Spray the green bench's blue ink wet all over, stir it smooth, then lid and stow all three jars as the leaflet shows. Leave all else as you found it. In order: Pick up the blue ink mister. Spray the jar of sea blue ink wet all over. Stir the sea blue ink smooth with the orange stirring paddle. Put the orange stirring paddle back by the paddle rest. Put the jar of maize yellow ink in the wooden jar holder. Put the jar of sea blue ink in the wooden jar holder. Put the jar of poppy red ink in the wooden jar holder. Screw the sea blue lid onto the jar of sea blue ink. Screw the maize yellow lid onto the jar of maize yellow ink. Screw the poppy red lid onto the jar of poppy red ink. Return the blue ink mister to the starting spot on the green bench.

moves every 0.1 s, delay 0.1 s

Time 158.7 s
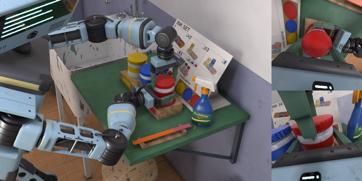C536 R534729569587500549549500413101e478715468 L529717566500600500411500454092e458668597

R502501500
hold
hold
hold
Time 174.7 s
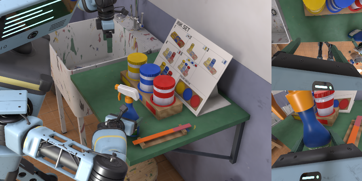C536 R496735531540534585591500458079e479688413 L468689598500600501522501402105e413657647

hold
hold
hold
hold
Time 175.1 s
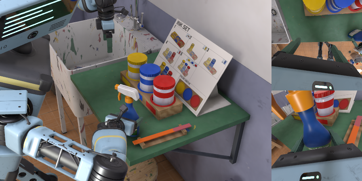C536 R496735531540534585591500458079e479688413 L468689598500600501522501402105e413657647

hold
hold
hold
hold
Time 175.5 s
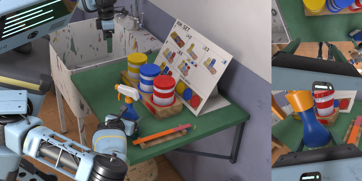C536 R496735531540534585591500458079e479688413 L468689598500600501522501402105e413657647

hold
R500503500499501500531
hold
R500502500499500500500
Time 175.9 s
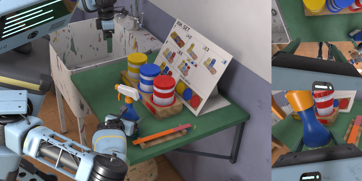C536 R495735531540534585590500457091e479688413 L468689598500600501522501402105e413657647

hold
hold
hold
hold
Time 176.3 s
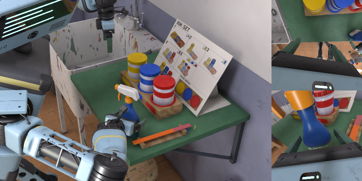C536 R496736531540535585590500457110e480688413 L468689598500600501522501402105e413657647

R500500499
R498499496
R494495487
R488490475
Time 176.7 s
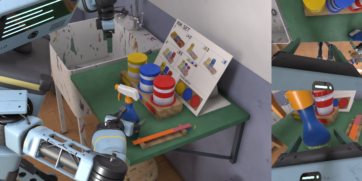C536 R495735529540535585590500457110e479688412 L468689598500600501522501402105e413657647

R486485466
R488483463
R495480462
R505476461
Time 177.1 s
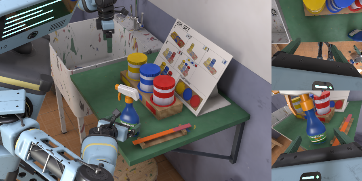C536 R490729515540535585590500457110e471683398 L468689598500600500522501402105e413657647

R511474461
R514474462
R512478469
R509484479
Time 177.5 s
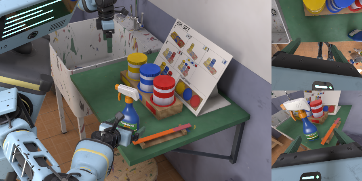C536 R494717498540534585590500457110e454674383 L468689598500600500522501402105e413657647

R505491489
R503497496
hold
hold
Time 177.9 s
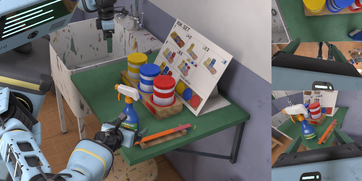C536 R496714494540534585590500457110e448670379 L468689598500600501522501402105e413657647

hold
hold
hold
hold
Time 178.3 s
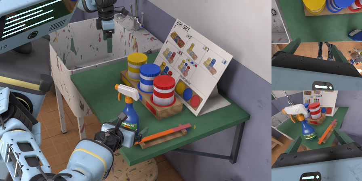C536 R496714494540535585590500457110e448670379 L468689598500600501522501402105e413657647

hold
hold
hold
hold
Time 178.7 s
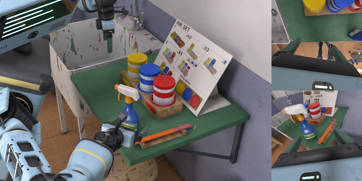C536 R496714494540535585590500457110e448670379 L468689598500600501522501402105e413657647

hold
hold
hold
hold
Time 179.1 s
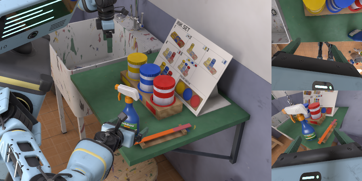C536 R496714494540535585590500457110e448670379 L468689598500600501522501402105e413657647

hold
hold
hold
hold
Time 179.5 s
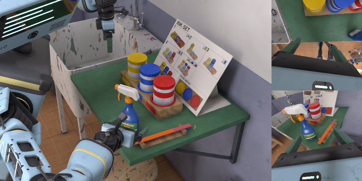C536 R496714494540535585590500457110e448670379 L468689598500600501522501402105e413657647

done
